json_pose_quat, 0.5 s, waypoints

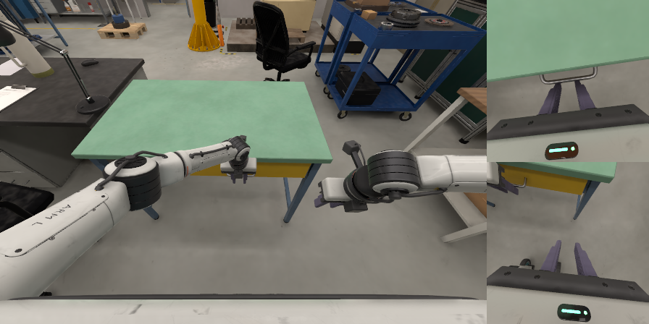R 378 -245 210, 25 0 -97, -2 -100 0, 34. L 569 17 38, 18 0 -98, -3 -100 0, 34. Base. Head 0 52. Camera 145 0 700, 62 0 -78, 0 -100 0
{"right": {"position": [0.378, -0.245, 0.210], "rotation": [0.001, -0.992, 0.012, -0.127], "gripper": 0.034}, "left": {"position": [0.569, 0.017, 0.038], "rotation": [0.001, -0.996, 0.013, -0.089], "gripper": 0.034}, "base": [0.000, 0.000, 0.000], "head": [-0.001, 0.900]}

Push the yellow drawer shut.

{"right": {"position": [0.379, -0.245, 0.210]}, "left": {"position": [0.533, 0.019, 0.051], "rotation": [0.001, -0.995, 0.013, -0.095]}, "head": [-0.003, 0.899]}
